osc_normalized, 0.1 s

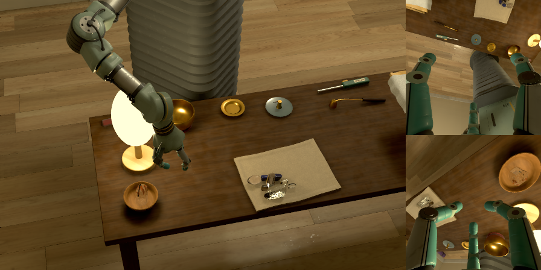R 367 -588 878, 19 9 -98, -96 23 -17, 48, tips 0 -32 147, 28 16 147, -27 16 147. L 453 -28 1319, 0 0 -100, 0 -100 0, 142, tips 0 82 147, 71 -41 147, -71 -41 147. Camera 993 -1454 2244, -34 55 -76, 84 54 1

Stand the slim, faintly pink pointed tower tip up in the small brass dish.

[0.114, 0.099, 0.001, -0.055, 0.024, 0.070, 0.31, 0.000, 0.000, 0.000, 0.000, 0.000, 0.000, 0.000, 0.000, 0.000, 0.000, 0.000, 0.000, 0.000, 0.000, 0.000, -1.00, 0.000, 0.000, 0.000, 0.000, 0.000, 0.000, 0.000, 0.000, 0.000]
